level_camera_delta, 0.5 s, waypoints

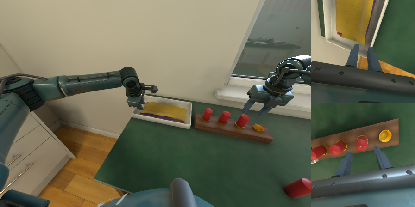R 423 331 357, 3 99 14, 96 1 -26, 52. L -74 374 454, 11 93 36, -25 38 -89, 21. Base. Camera 482, 0 62 78, 100 0 0

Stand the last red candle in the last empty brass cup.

R515492414500500499503 L500500500501500500500 B500500500
